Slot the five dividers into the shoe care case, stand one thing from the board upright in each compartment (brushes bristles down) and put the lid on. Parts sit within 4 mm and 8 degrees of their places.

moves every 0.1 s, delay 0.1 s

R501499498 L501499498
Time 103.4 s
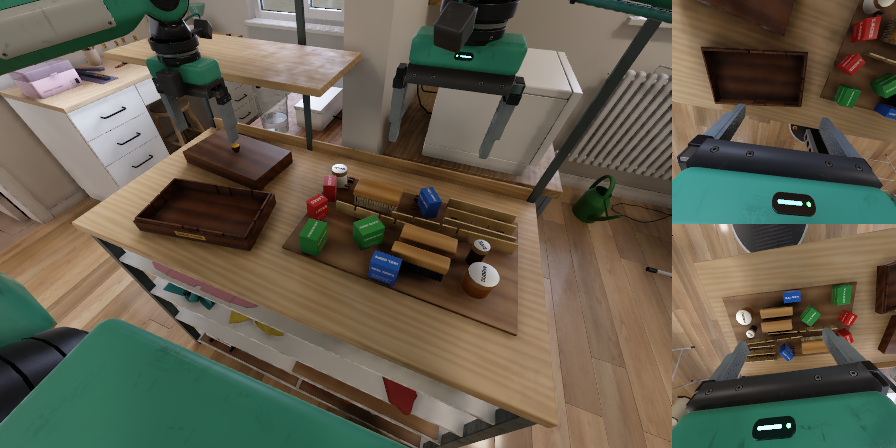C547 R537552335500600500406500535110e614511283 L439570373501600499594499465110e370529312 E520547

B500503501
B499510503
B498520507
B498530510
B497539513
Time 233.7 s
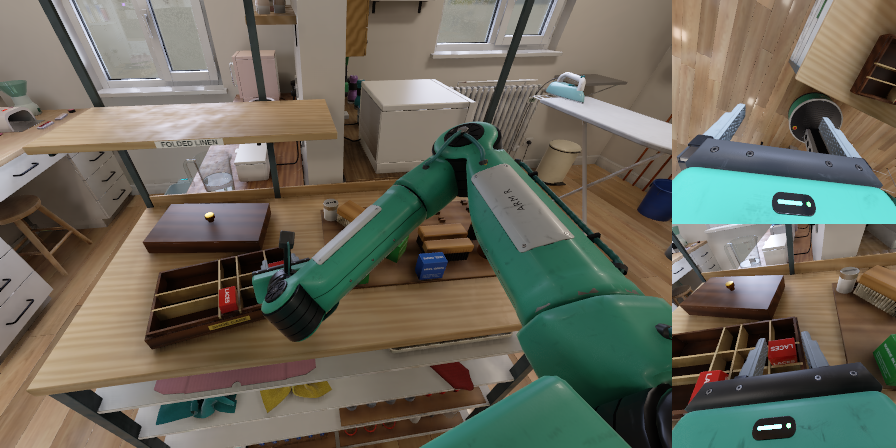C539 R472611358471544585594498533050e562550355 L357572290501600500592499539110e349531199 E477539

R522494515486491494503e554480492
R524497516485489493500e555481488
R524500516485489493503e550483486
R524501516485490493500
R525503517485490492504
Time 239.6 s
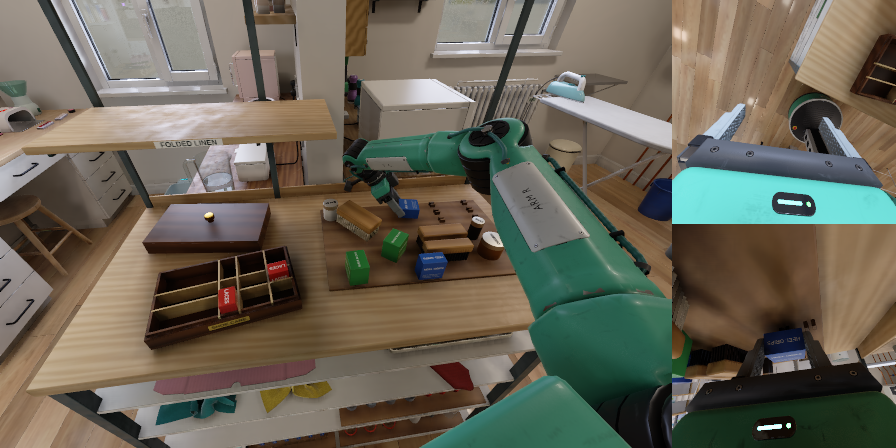C539 R553626422564577494510500600055e569550354 L357572289501600500592499539110e348531198 E477539

R501484499
R501487499
R501491499
R501495499
hold
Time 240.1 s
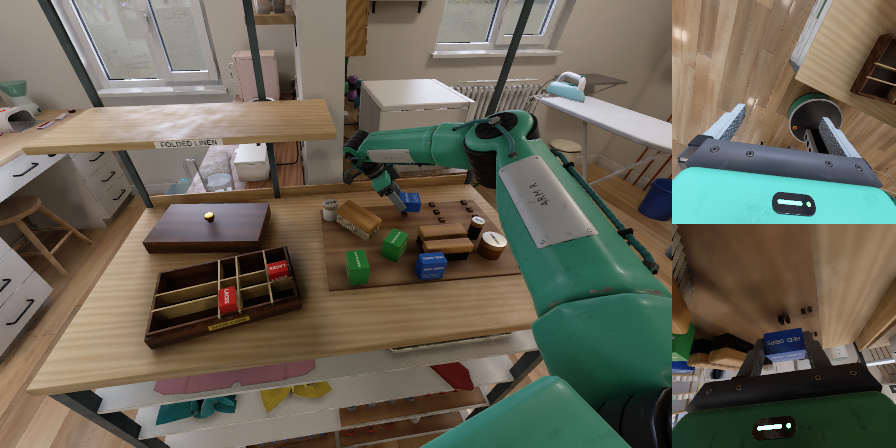C539 R553620422564577494510500600055e570547353 L357572290501600500592499539110e348531198 E477539

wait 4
R501499498
hold
hold
hold
R503494497501500501500
R504487494503499502500
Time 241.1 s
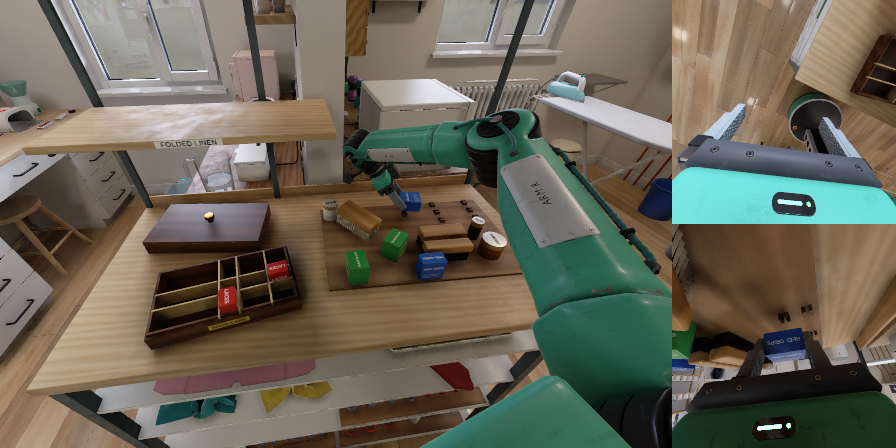C539 R553619422564577494510500600055e571547353 L357572290501600500592499539110e348531198 E477539

R503476490505498504500
R499470487507497506500
R490471481508496511500
R481477476508495514500
R473484472508493516500
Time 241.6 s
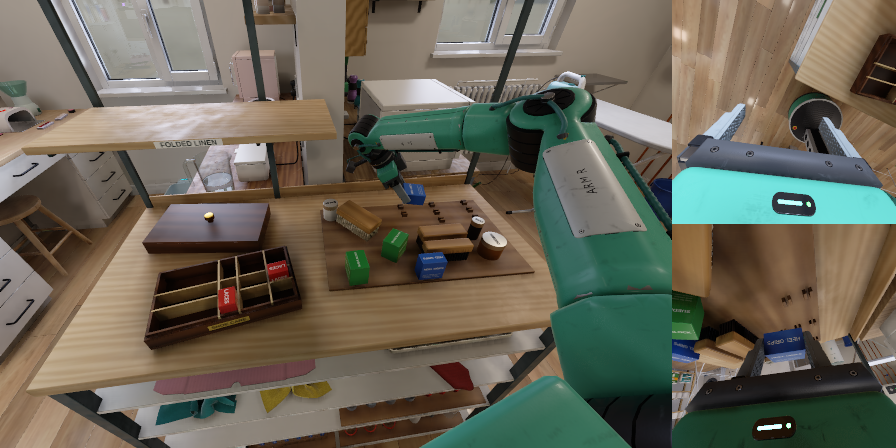C539 R551607416554584507505489599055e588536347 L357572289501600500592499539110e348531198 E477539

R467490470507492516500
R461496469506491517500e519496491
R457499468504491517500
R452501468502491517500
R448501468500490517500
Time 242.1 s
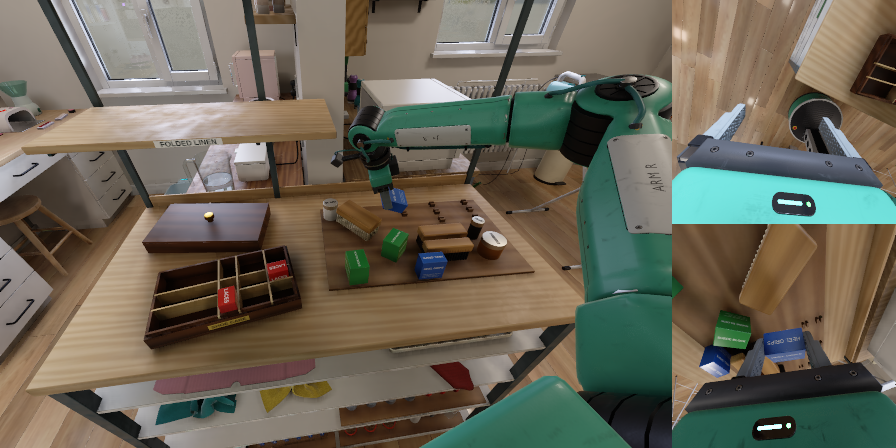C539 R531604401526594523494477597055e598534343 L357572290501600500592499539110e348531198 E477539

R445501470498490517500e494504504
R444500472496491517500e489504506
R443499474494492517500e485506508
R444498476492492517500e484509509
R446497477492493517500
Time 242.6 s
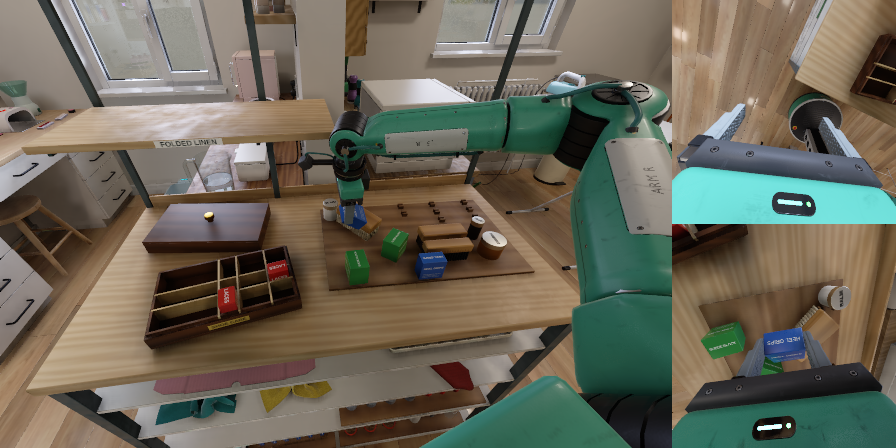C539 R503604386493598519485480597055e593536346 L357572290501600500592499539110e348531198 E477539

R447496479492493518500
R448497479491494518500
R449496480491494518500
R450496480491494517500e480516509
R450496480491495517500e481516508
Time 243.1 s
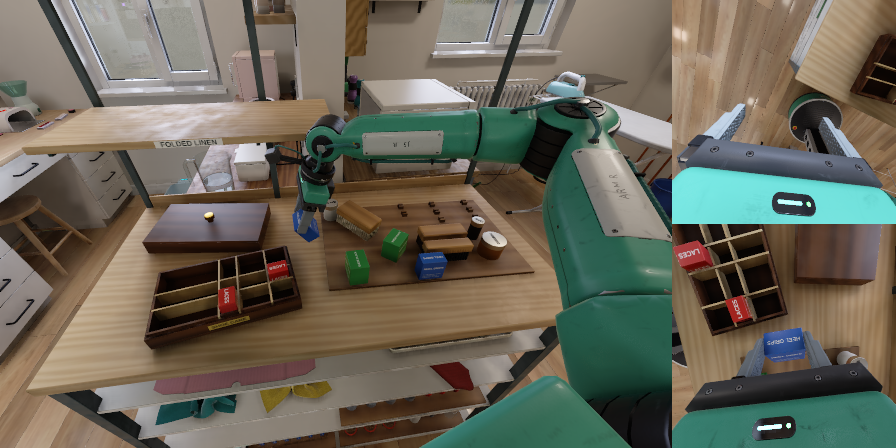C539 R476602376463593502478489597055e585543350 L357572290501600500592499539110e348531198 E477539

R451496479491496518500
R452497479491495518500
R454498480491496518500
R455501480492496517500
R460505481493497515500
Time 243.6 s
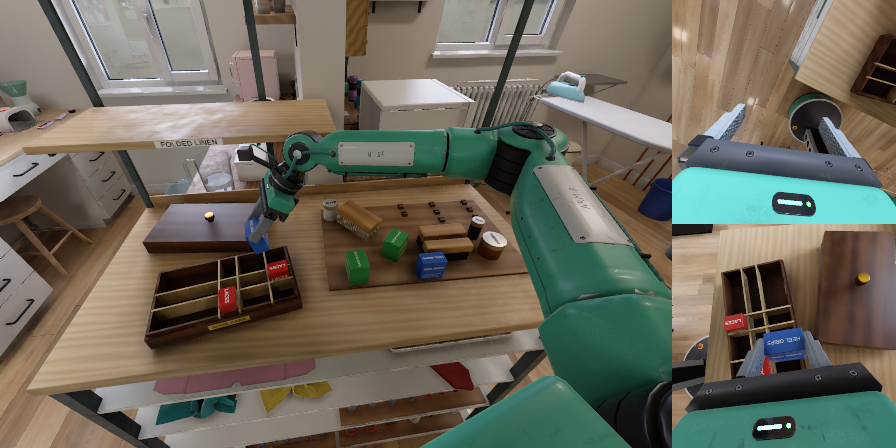C539 R451601365438577484472497596055e576555353 L357572290501600500592499539110e348531198 E477539

R466509483495498512500
R478514488497499508500e485520502
R489517494498499505500
R497515498
R501510499
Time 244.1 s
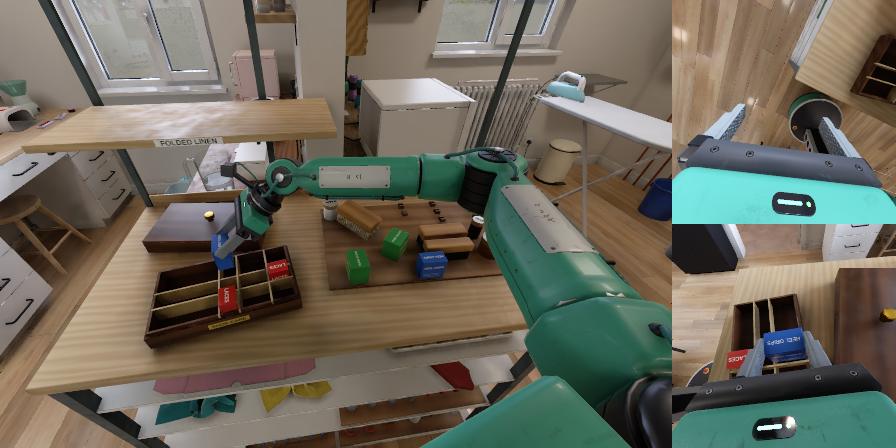C539 R438607359427565477469499595055e570565354 L357572290501600500592499539110e349531198 E477539

R502505499
R501502499
hold
hold
hold
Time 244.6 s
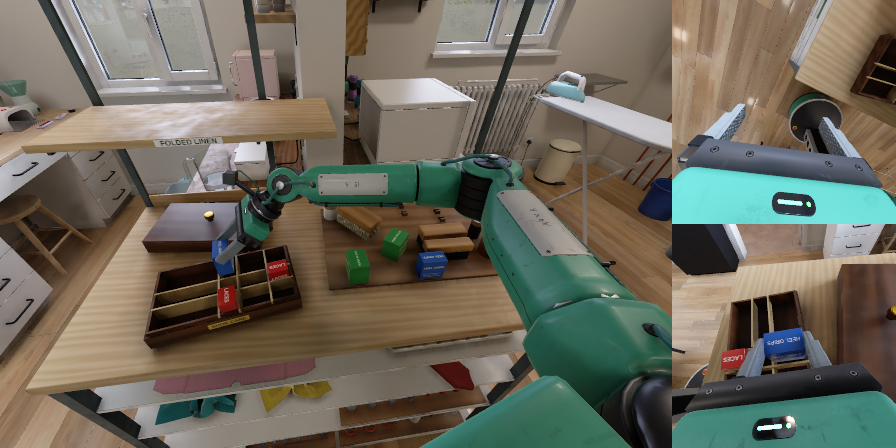C539 R438609359427565477469499595055e570566354 L357572290501600500592499539110e349531198 E477539

hold
hold
R502499500
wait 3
R502500499
R502502500500500501500
R502504500
R502505500
R501504499
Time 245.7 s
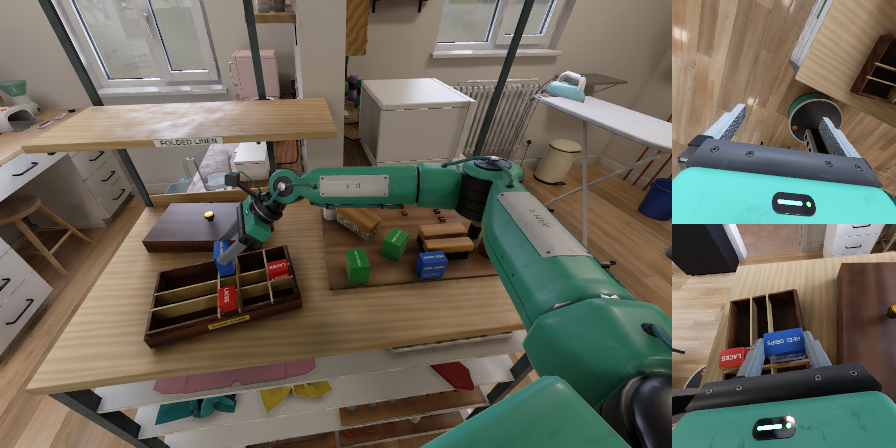C539 R438611359427564477469499595055e570567354 L357572290501600500592499539110e349531198 E477539

R501504499
R501504499
R502505499
R502505499
R501505500
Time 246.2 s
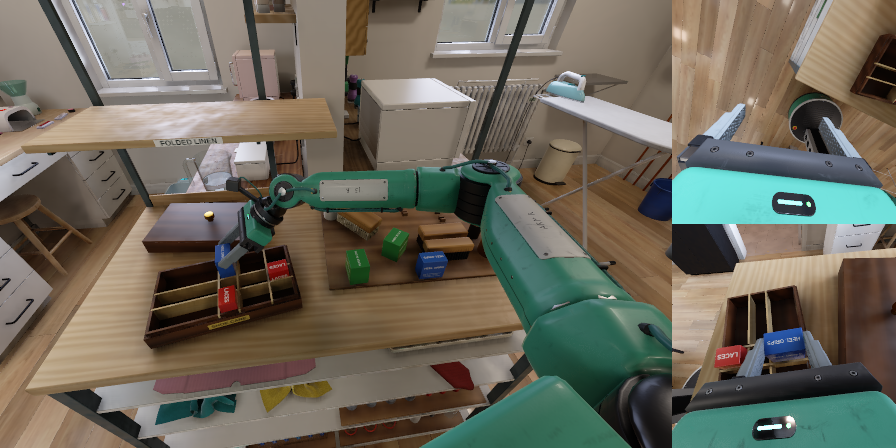C539 R438614359427564477469499595055e570569354 L357572290501600500592499539110e349531198 E477539

R501504500
R501504499
R502504499
R501505499
R501505500
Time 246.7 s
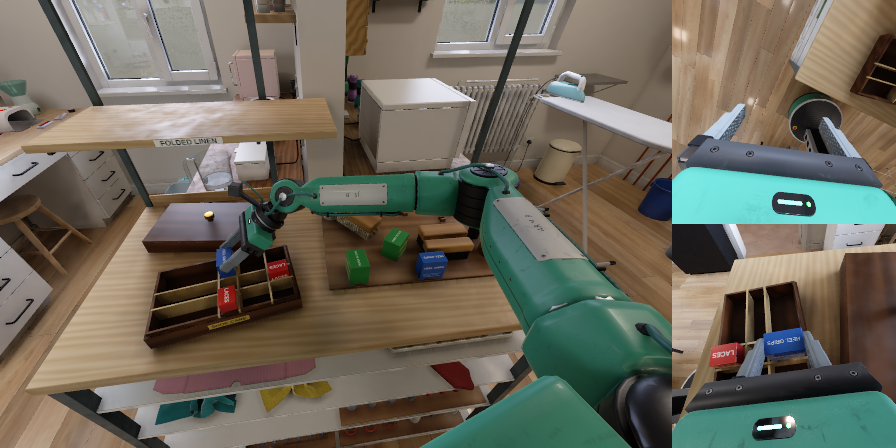C539 R438617359427564477469499595055e570570354 L357572290501600500592499539110e349531198 E477539

R501505500
R502504500
R502504499
R502504499
R501503499
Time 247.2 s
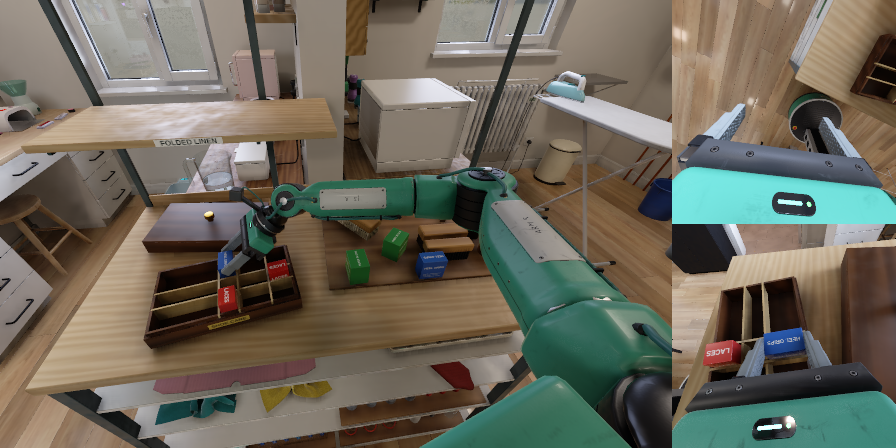C539 R438620359427564477469499595055e570572354 L357572290501600500592499539110e349531198 E477539

hold
hold
R501500499500500500510
hold
hold
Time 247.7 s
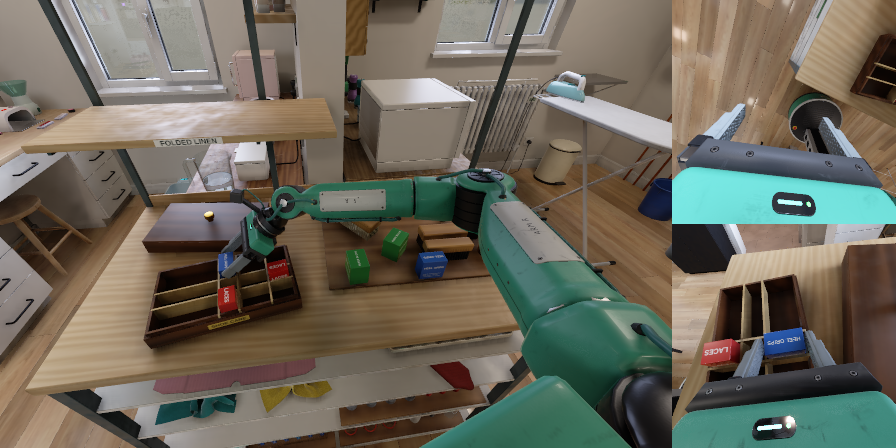C539 R438620359427564477469499595065e570572354 L357572290501600500592499539110e349531198 E477539

hold
R502497499
R503492499
R504485499
R508479500
R515476502501500499500
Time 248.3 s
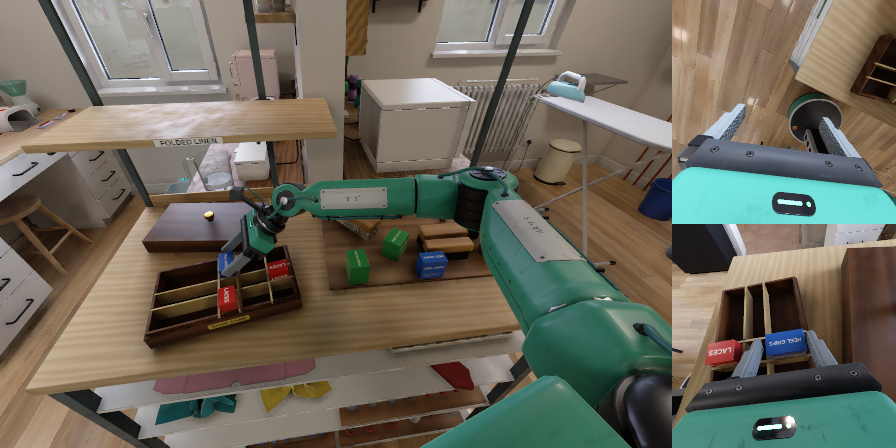C539 R439617359427564477469499595065e571570354 L357572290501600500592499539110e349531198 E477539

R531478506502501495500e522477498
R547484510502502492497
R556490512503502490500
R558497512503502489500
R558499513503502489500
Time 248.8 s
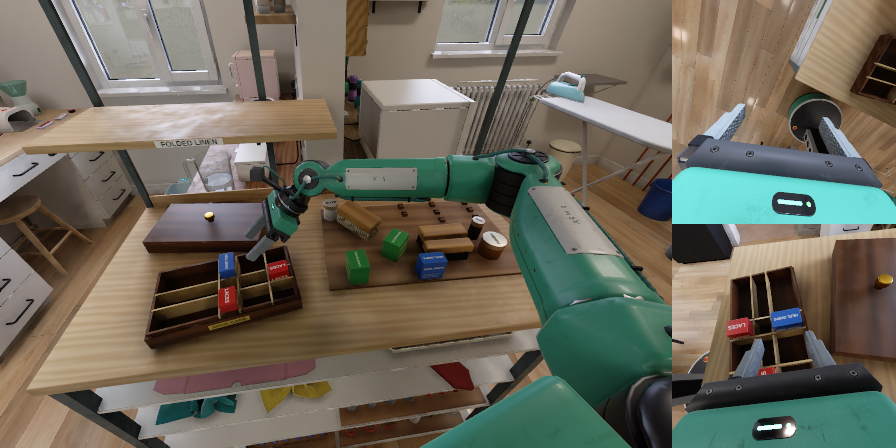C539 R459609364434573482472499596062e588560351 L357572290501600500592499539110e348531198 E477539

R559501513502502489495e536488487
R559501513502502489500e534488486
R559501512503502489500e532489485
R559502512503502488500e529492485
R559501513503502488495e528492484
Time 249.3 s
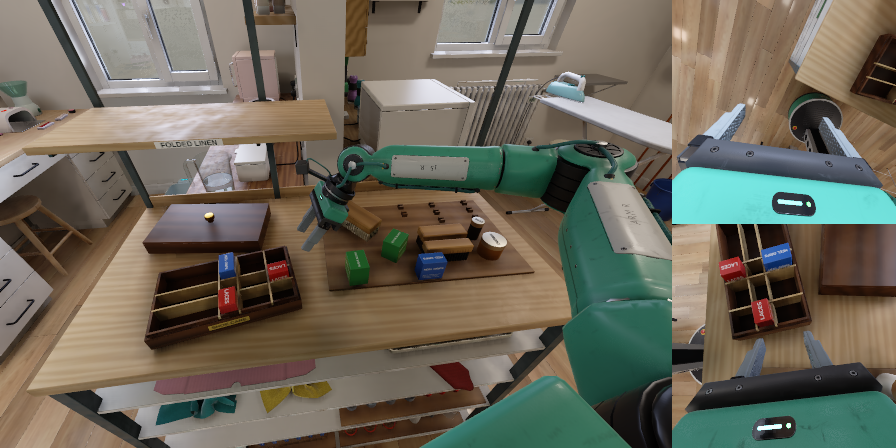C539 R489609371449585488476499597057e606554343 L357572290501600500592499539110e348531198 E477539

R559501513502503488500
R559501513502503488500
R559501513502502488500
R559501513502502489500
R559501513502502489500e520497484
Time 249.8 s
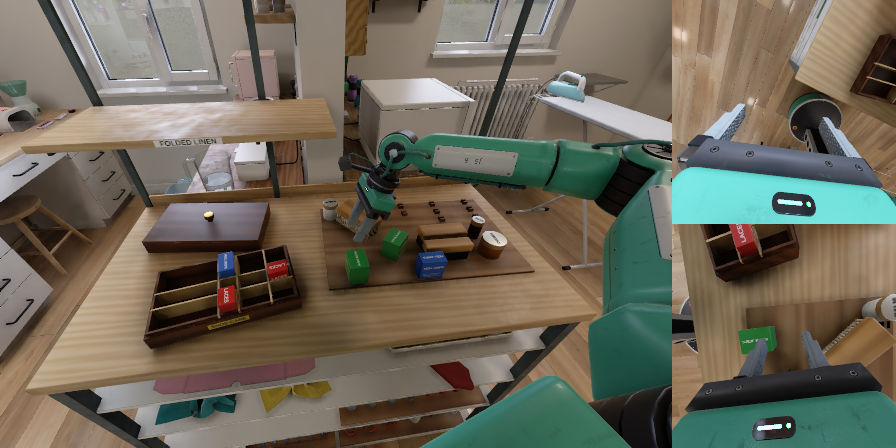C539 R519610378467594494480500598052e620552333 L357572290501600500592499539110e348531198 E477539

R559501513502502488500e519496484
R559500513502502488500e518498484
R559501513502502488500e516501485
R558501513502502488500e514501486
R555502512502502489500
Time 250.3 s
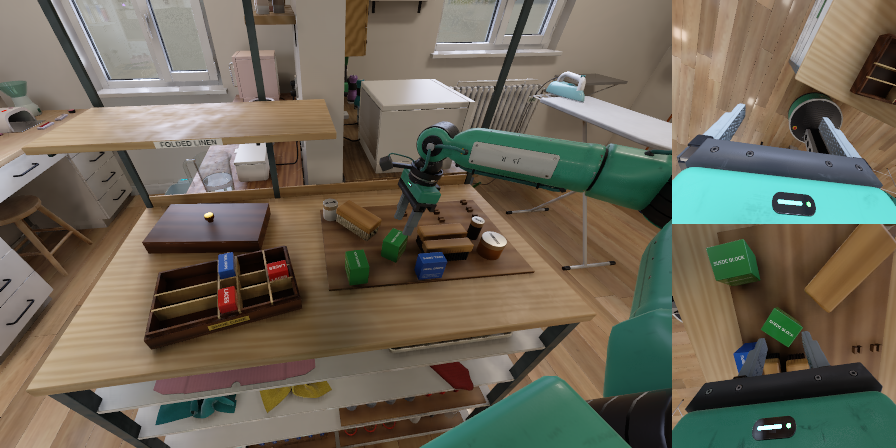C539 R550610385486599498485500599052e630552324 L357572290501600500592499539110e348531199 E477539

R548503510502502490500
R541504509501502492500
R533505507501501494500
R525506505
R515506502500500498500
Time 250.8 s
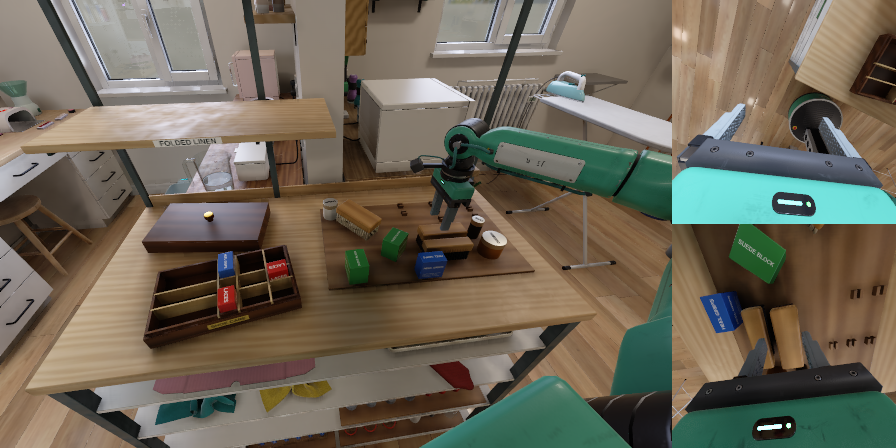C539 R572612390499600500487500599052e635554319 L357571290501600500592499539110e348531199 E477539

R506506501500501499500
hold
R500501499
hold
hold
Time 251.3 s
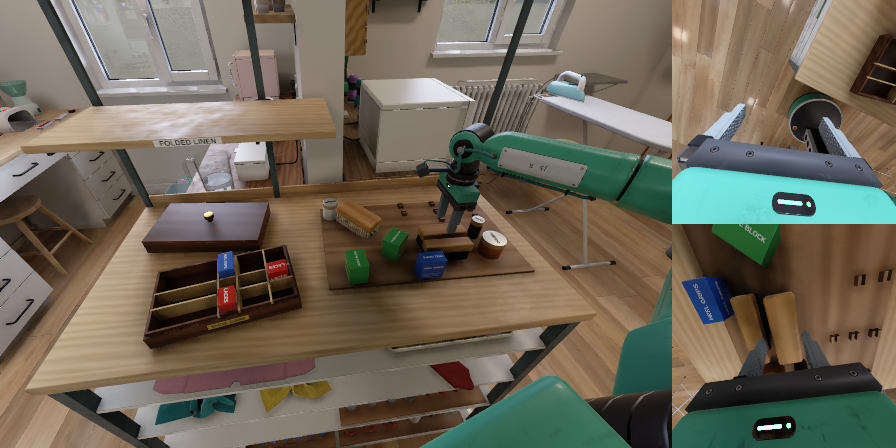C539 R574615390500600500488500599052e635554319 L357571290501600500592499539110e348531199 E477539

hold
hold
R498499499
hold
hold
hold
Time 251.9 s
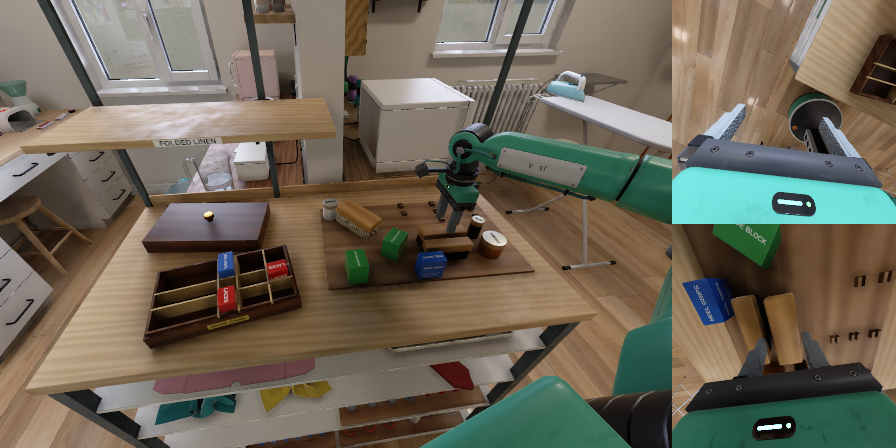C539 R574615390500600500488500599052e635554319 L357571290501600500592499539110e348531199 E477539

hold
R500501500
R500503502
R500504502
R501504501
R501504500
R501504500
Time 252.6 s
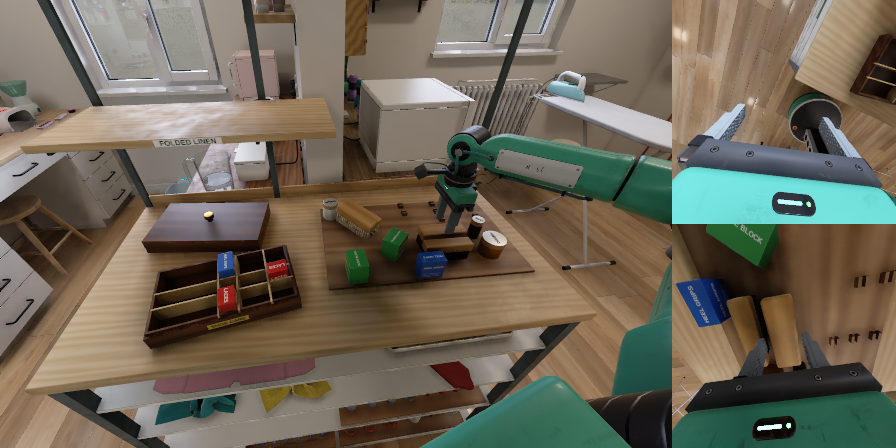C539 R574617391501600500488500599052e634555320 L357571290501600500592499539110e348531199 E477539

R500504499
R500505499
R500505499
R501504499
R500504499
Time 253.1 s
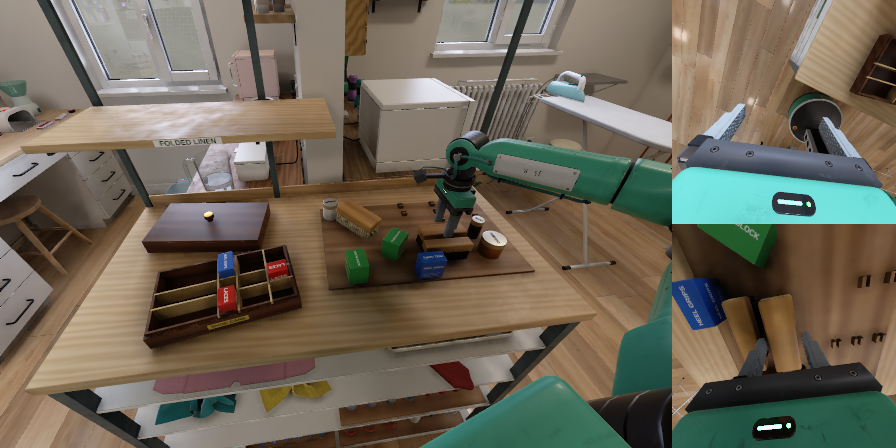C539 R574620391501600500488500599052e634555320 L357571290501600500592499539110e348531199 E477539

R500505499
R500505499
R501504499
R500502499
hold
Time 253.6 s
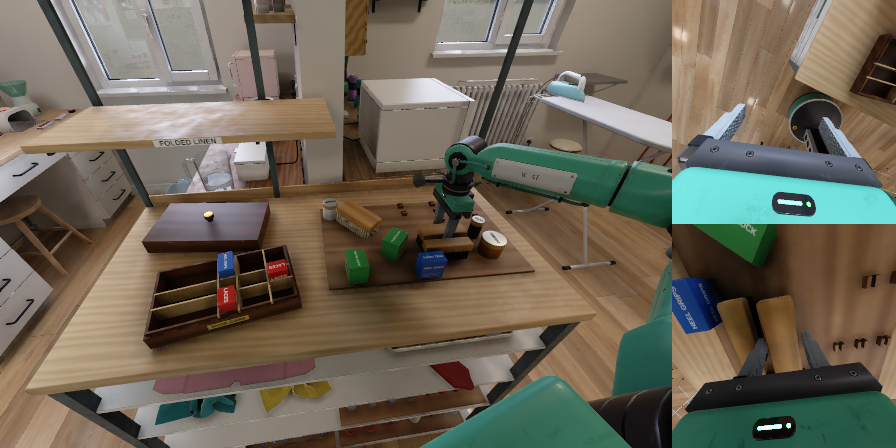C539 R574622391501600500488500599052e634556320 L357571290501600500592499539110e348531199 E477539

R500499499
R501499499500500500484
hold
hold
R500499499
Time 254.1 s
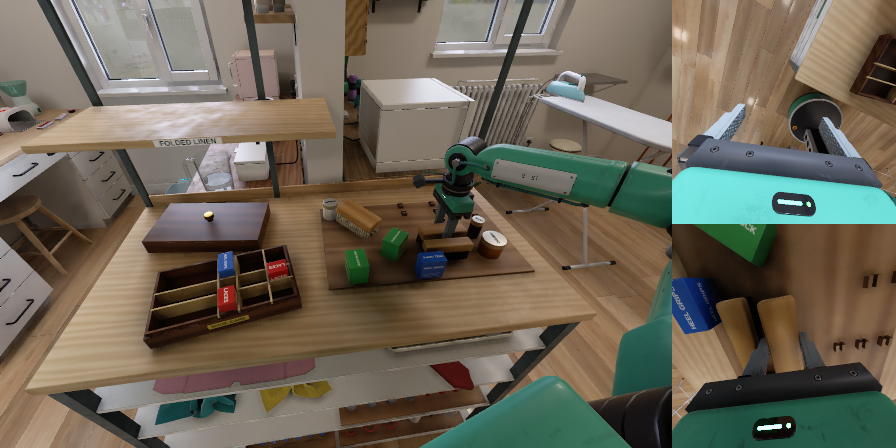C539 R574622391501600500488500599044e634556320 L357571290501600500592499539110e348531199 E477539

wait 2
R501492498e499496501
R501484498e500494500
R501471499e501492498
R499462499
R488458494
R474462489500499500500
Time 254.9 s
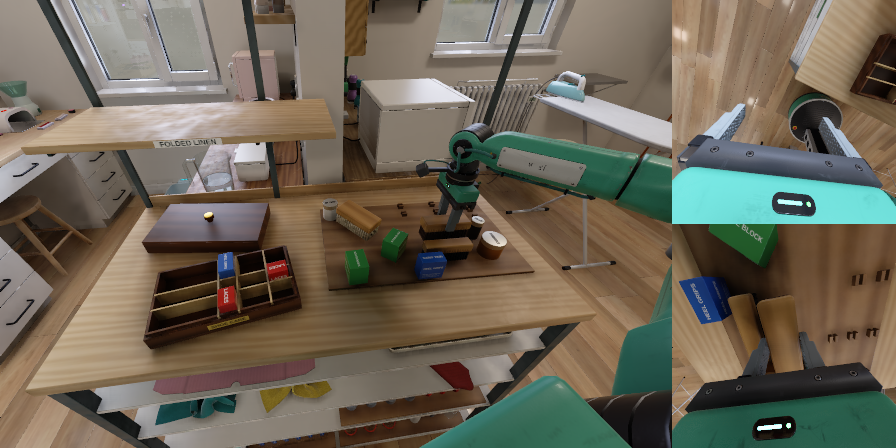C539 R574610391500600500488500599044e634552320 L357572290501600500592499539110e348531199 E477539

R460473483
R452485478500498500500
R448493476e480489519
R447497476499498500500e477489521
R447498476499498500500e473489523
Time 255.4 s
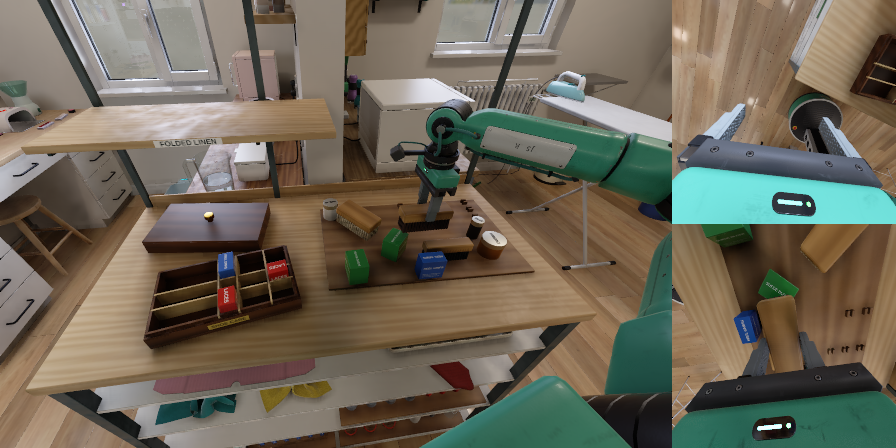C539 R551601382501600501486499599044e626548328 L357572290501600500592499539110e348531199 E477539

R447499476500498500500e471491523
R448499477500498501500e468491523
R448499477500498501500e465492523
R447499476500498500500e462491523
R448499476500498500500e459491522
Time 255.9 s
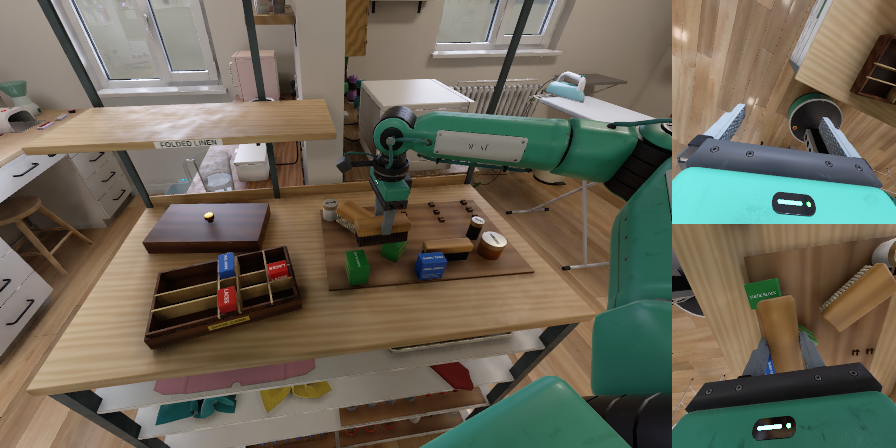C539 R523601370501600501482499598044e609543340 L357572290501600500592499539110e348531198 E477539

R447499477500497501500e456492521
R447499477e455492519
R448499477500498500500
R448498477500498500500
R448499477500498500500
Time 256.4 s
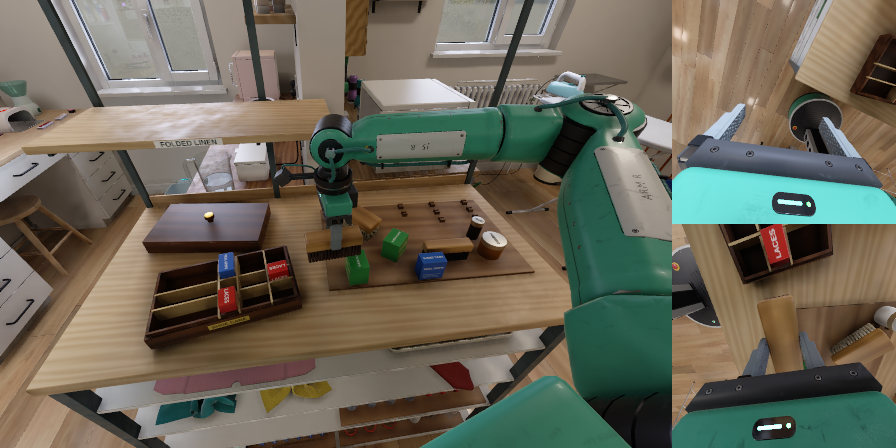C539 R495601358501600501478499598044e585539349 L357572290501600500592499539110e348531198 E477539

R448499478500498501500
R448499478500498501500e446495507
R448499478500498500500e445495504
R448498477500498500500e444497501
R448499477500497501500e445500498
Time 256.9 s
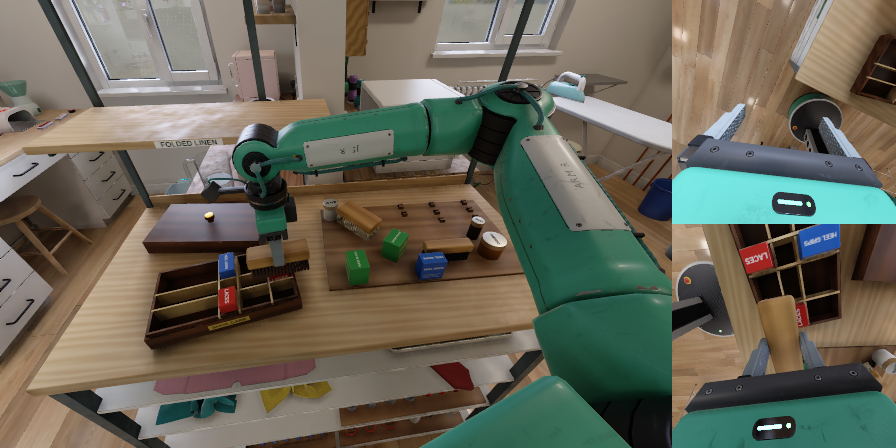C539 R467601347501600500475500597044e557536352 L357572290501600500592499539110e348531198 E477539

R448499478e445500495
R448500478501498501500
R450501478501498501500
R452504479
R458508482500498501500
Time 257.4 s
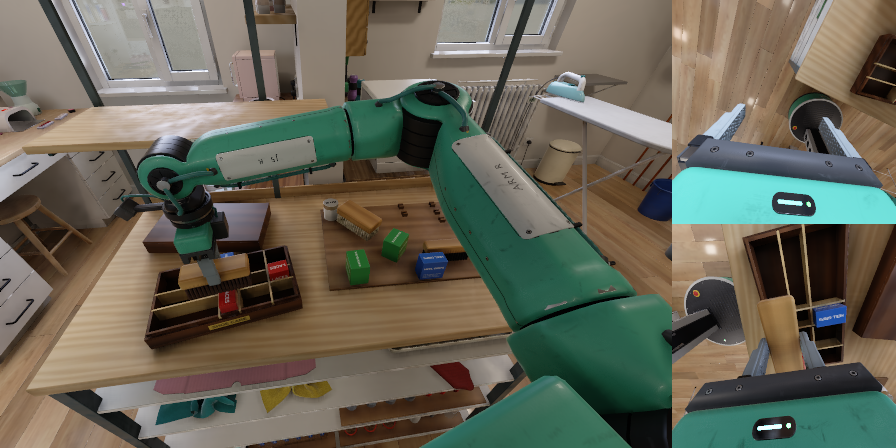C539 R440601335500600501471499596044e530537348 L357572290501600500592499539110e349531198 E477539

R465512485
R479516491
R491518496
R499515499
R501509499500500500500
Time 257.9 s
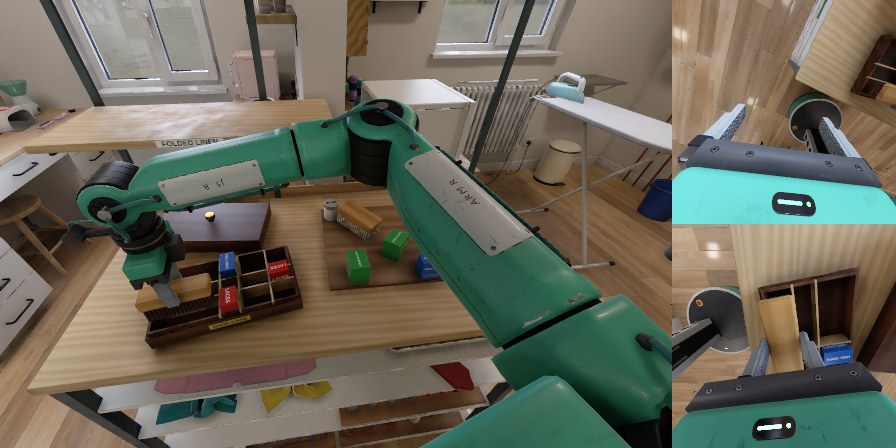C539 R427609330500600501470499595044e519542345 L357572290501600500592499539110e349531199 E477539

R501505499
hold
R502500500
hold
hold
